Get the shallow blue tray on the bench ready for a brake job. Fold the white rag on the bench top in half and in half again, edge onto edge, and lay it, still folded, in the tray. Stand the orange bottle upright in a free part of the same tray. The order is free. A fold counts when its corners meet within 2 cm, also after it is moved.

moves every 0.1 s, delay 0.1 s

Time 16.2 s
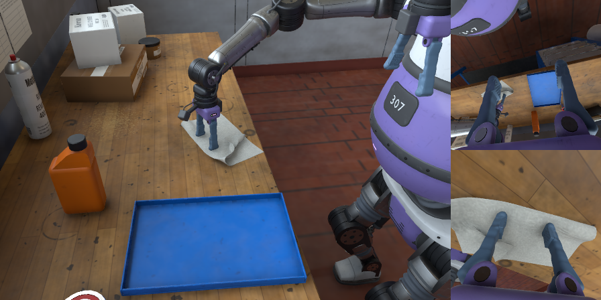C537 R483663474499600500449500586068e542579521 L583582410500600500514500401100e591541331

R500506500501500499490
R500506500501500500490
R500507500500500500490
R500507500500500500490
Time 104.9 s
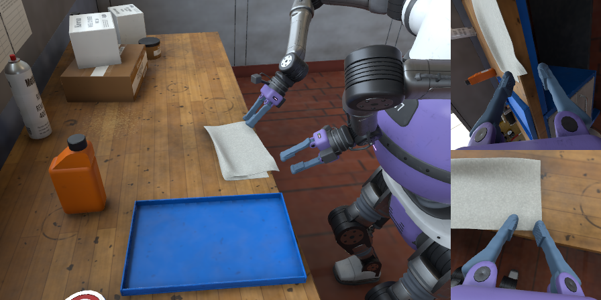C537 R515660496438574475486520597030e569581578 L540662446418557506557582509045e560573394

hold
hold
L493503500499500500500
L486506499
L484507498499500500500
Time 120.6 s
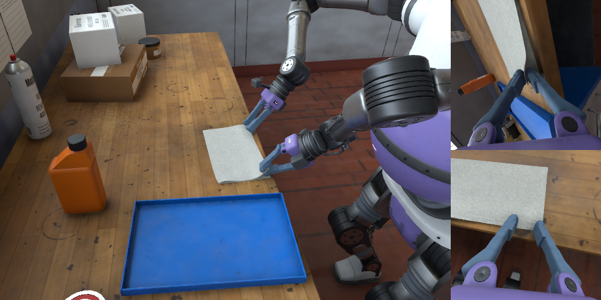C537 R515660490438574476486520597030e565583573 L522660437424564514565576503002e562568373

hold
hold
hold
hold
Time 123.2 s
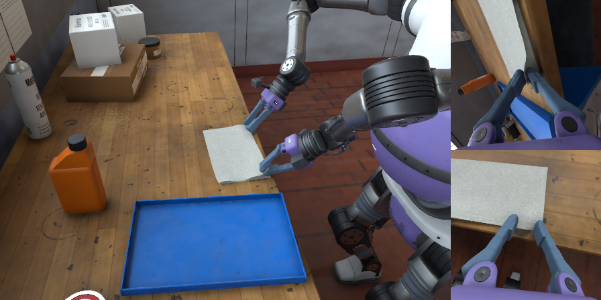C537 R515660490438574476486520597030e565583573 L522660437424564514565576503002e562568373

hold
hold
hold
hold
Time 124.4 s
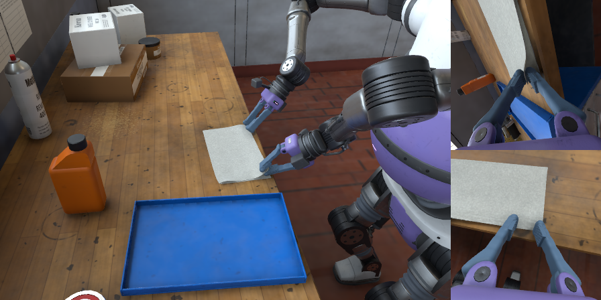C537 R515660490438574476486520597030e565583573 L522660437424564514565576503002e562568373

hold
hold
hold
hold
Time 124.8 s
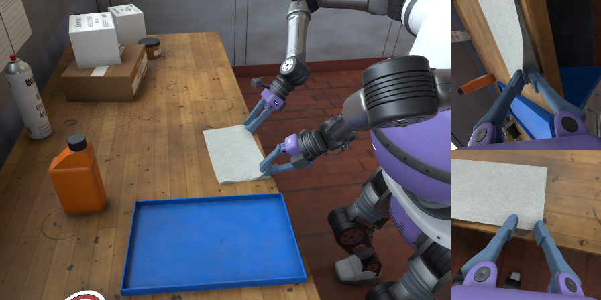C537 R515660490438574476486520597030e565583573 L522660437424564514565576503002e562568373

hold
hold
hold
L498498500500500500512
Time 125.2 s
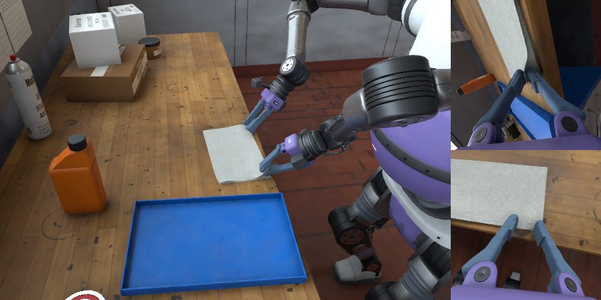C537 R515660490438574476486520597030e565583573 L522660437424564514565576503002e562568373

L497496500
L499497500
L505499501
L518500501
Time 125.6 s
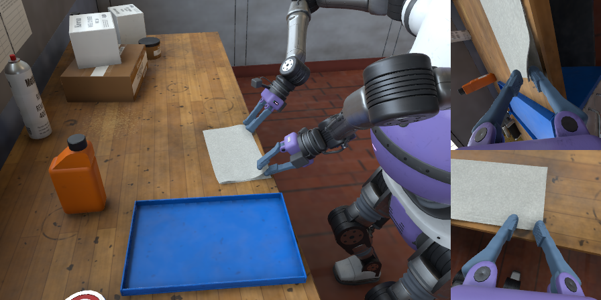C537 R515660490438574476486520597030e565583573 L521659437424564514565576503014e562567372

R501501500 L528496504
R501493500 L525480513
R499481500500500499500e500486502 L515467522501498500500
R495471498502500496500e496477499 L504472521505491498500
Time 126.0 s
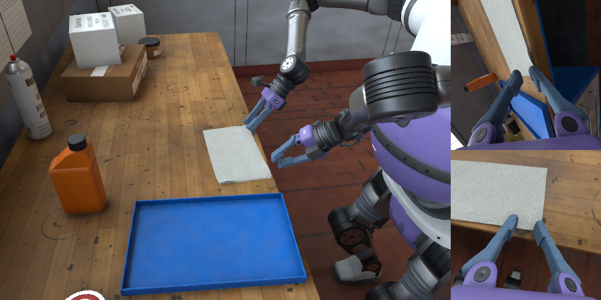C537 R515658490438575475486520597030e565582573 L531653441424564514565576504014e562566373

R491469496504499492538e492472494 L495485516511483496540
R484478492507498486500e483470482 L490494512514479495540e498508503
R480489490509498481500e477472471 L489497511514478495540
R478492489510498480500e475475463 L489498511514478496540
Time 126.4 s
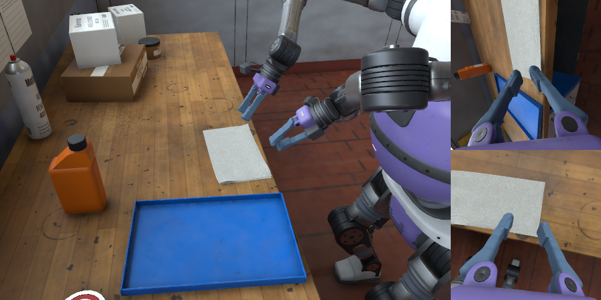C537 R508647487455588482487513598068e558568566 L529646449427568503564567538033e561567379

R478492489510498480500e477482462 L489498510515478496535
R479492489510498479500 L489498509515478495500
R480492487509498479500 L489498510515478495500
R482496478507497481500 L490499511514478496500
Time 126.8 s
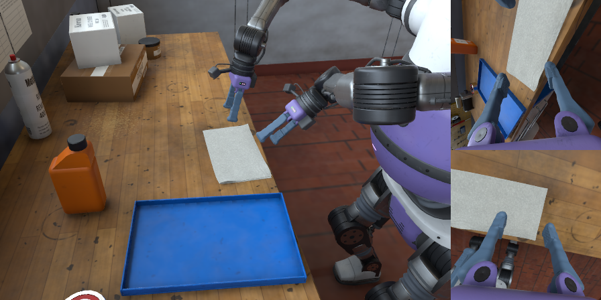C537 R499643482481598494487503599068e550563553 L524645453432573496552553568068e560573381

R484499467506497483500 L490498511514478496500
R487502462504497484500 L490498510514478496500
R488503462503497486500 L490498510514479496500
R490503470502498490500 L490498510514479496500
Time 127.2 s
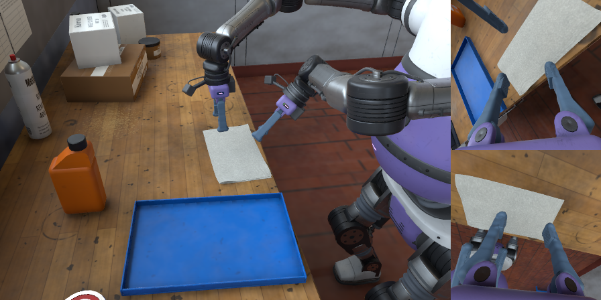C537 R492643466511599502481500598068e542570520 L519644458441580489523530593068e561581386

R493502478501499493500 L490498511515478495500
R496501489 L490498511515478495500
L490498511514479496500
L492499509511483497500
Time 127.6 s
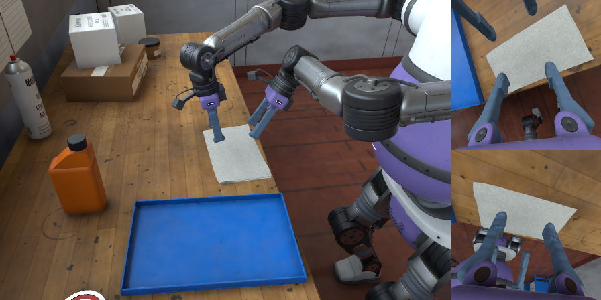C537 R491644459518598503480501598068e542574507 L515643463451586490491507599068e561586391

L494499506508488498500
L497499503504494499500
hold
hold
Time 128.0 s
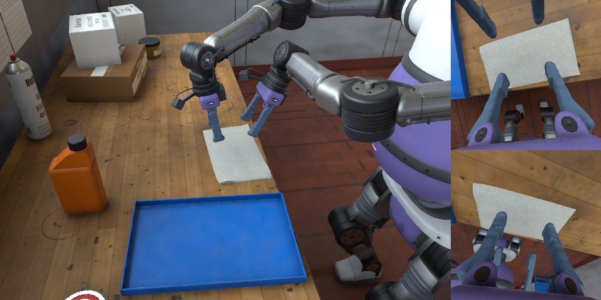C537 R491644460517598503480500598068e542574508 L513643464454588490480500598068e562587393

hold
R503516499 L503516499500500499500
R505532498 L505532498501500498500
R506538497 L506538498501500498500
R506535498501500500500 L506535498501500498500
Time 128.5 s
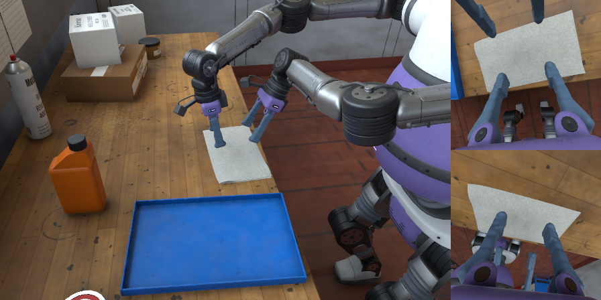C537 R492653459517598503480500598068e543580507 L515652464456589491480500598068e563593393

R504526499 L504526499
R501516500 L502517499
R500508500 L501508500
hold
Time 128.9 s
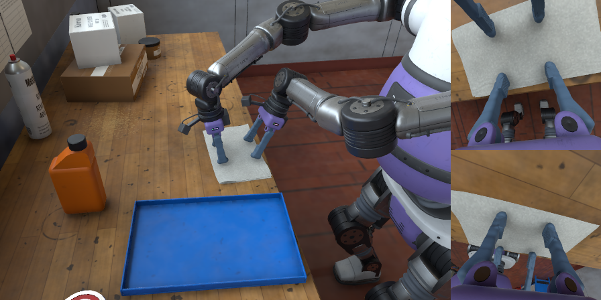C537 R493662459517598504480500598068e543584504 L516661463457590492480500598068e564597393

L500505500
hold
R500504500500500499490 L500505500500500499490
R500505500500500499490 L500505500500500499490
R500506500500500500490 L500506500500500500490
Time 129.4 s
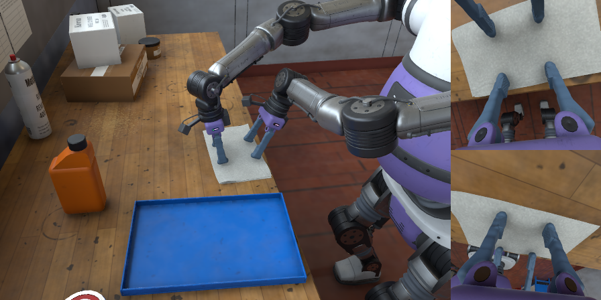C537 R493662459517598504481500598068e543584504 L516661464456590491480500598064e564597394

L500507499500500500490
R501506500 L500507499500500499490
R500506500 L500507499500500499490
R500507501500500499490 L499507499500500499490
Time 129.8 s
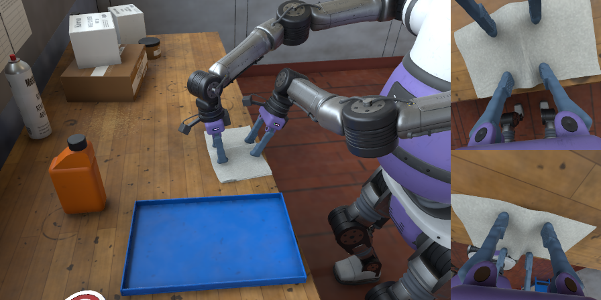C537 R493662459516599503480500598058e543584505 L516661464456589491480500598049e564597394

R500507501500500499490 L500508499500500499490
R500507501500500499490 L500508499500500499490
R500508501500500499490 L500508499500500499490
R500508501500500499490 L499508499500500499490
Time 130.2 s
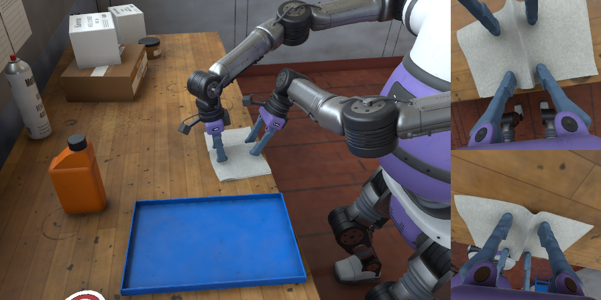C537 R493662459517599503480500598049e543584504 L516661464456589491480500598038e564597393

R501508501500500499490 L500508500500500499490
R501508501500500499490 L500508500500500499490
R500508501500500499490 L500508499500500499490
R500508500500500499490 L499508499500500499490
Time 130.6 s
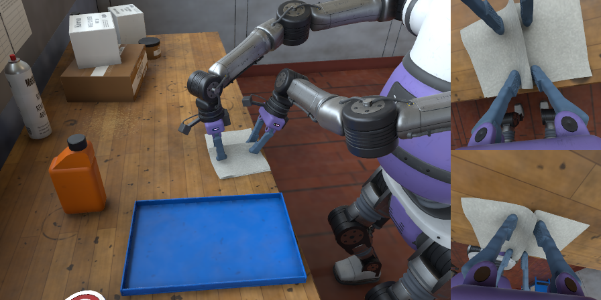C537 R493662459517599503480500598030e543584505 L516662464456589491480500598020e564597394

R500508500500500499490 L499507499500500498493
R500507501500500499490 L500507499500500498494
R500507501500500499491
R500507500500500500494
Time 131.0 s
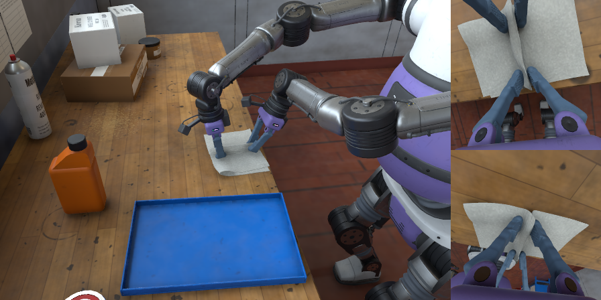C537 R493663459517598503481500598011e544585504 L516662464456590492481499598005e564597394

R500506500500499500495
hold
R500506500500500499500 L500506498499500499490
hold
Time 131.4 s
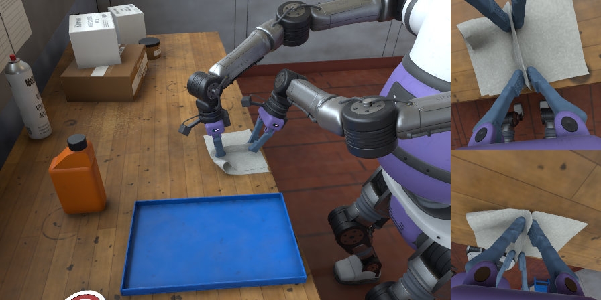C537 R493663459516599504480500598004e544585504 L516662464456590492481499598005e564597394

hold
R500492500 L500493499
R500476500 L500477499
R499460500 L500461500
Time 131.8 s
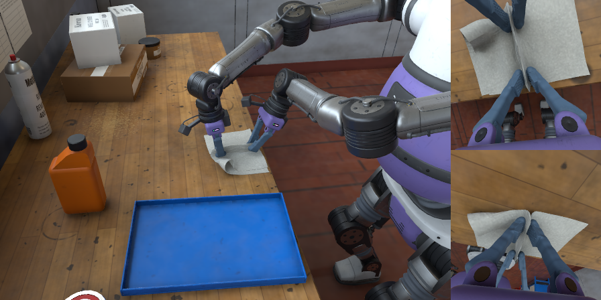C537 R493662459517598504480500598003e543584505 L516661463457590492481500598004e564596393

R500452500 L502453500
R499450500499502499500 L501451499498501500500
R499452498497504499500 L500454496496503499500
R499460496494508499500 L501462490494508499500
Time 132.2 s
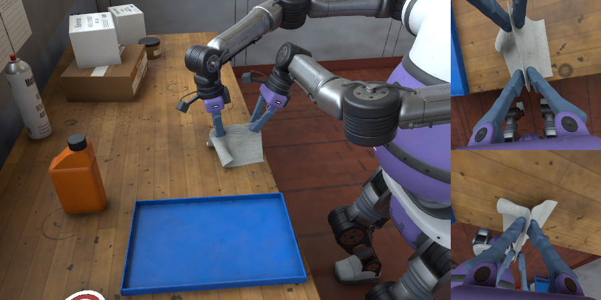C537 R493640458518598502482501598003e542570511 L516639463457590491482502598004e561584391

R499470492492512499500 L502472483492512499500
R498482488492515499500 L500483476492514499500
R497489485493517500500 L499490472493516499500
R498493483493518500500 L498494469493517500500
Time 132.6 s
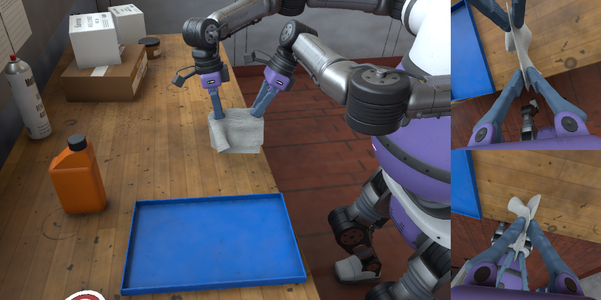C537 R493629454517598488501512599003e542567515 L516628454456589489501512599004e561577381

R498494482493518501500 L497495468494517501500
R498496481494517501500e501496504 L497497468494517501500
R497497481494517501500 L496497468494517501500
R498498480495518502500 L495498467494517501500e510490466
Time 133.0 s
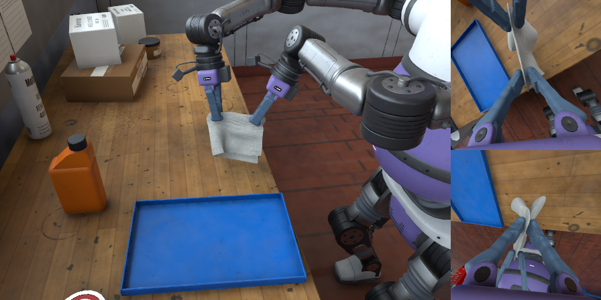C537 R492627446511596475526521594003e542566517 L514626440452587493527522594004e563574365

R498498480495518502500 L494498467495517501500
R498498480494517503500 L494498466495517502500
R498499479494517503500 L493499466495517503500
R498500478495518504500 L492500466495517503500
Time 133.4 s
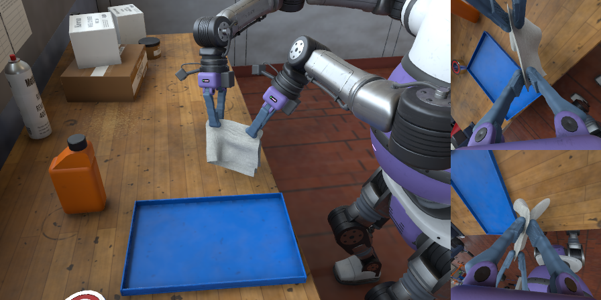C537 R491626437500594466549530582003e542565517 L512625425448586500549530582004e570571349

R498500477495518504500 L491501465494517504500
R497500476495517504500 L489501464495517504500
R495501475495517505500 L487501464495517504500
R494502473496517506500 L485502463495517505500
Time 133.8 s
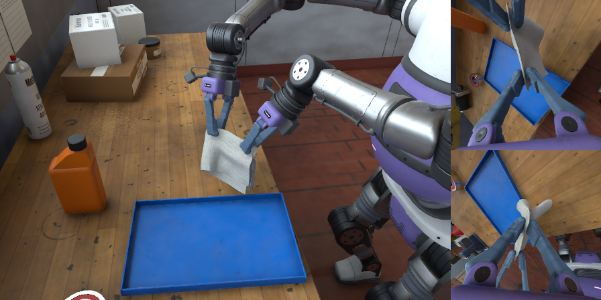C537 R491626428487591461565538566003e542563515 L508625412445583506565538566004e577571338

R494503473496517506500 L484503463496517506500e523500475
R493503471496517506500 L482504462497517506500e522499478
R491504470497517506500 L480504461497517506500
R490505469498517506500 L479505461497517506500
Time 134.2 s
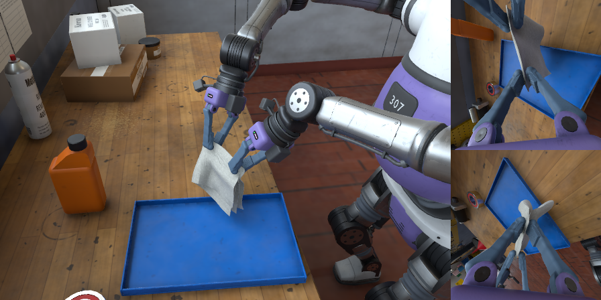C537 R488627413467586462577548542003e544560500 L500626394441578518577549542004e588571326

R490506468498518506500 L478505460497517506500
R490507467498518507500 L477506459497517506500
R490506467498516507500 L477506461498516506500
R491505473499513506500 L481506468499512506500
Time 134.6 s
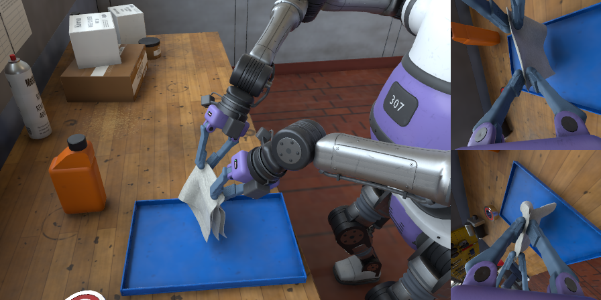C537 R483630399450581470580557520003e551565479 L490629377440574531580557519004e593575322

R494504482500509504500 L487504478500508504500
R497502492500505502500 L493502489499505502500
L498500497499502501500
hold
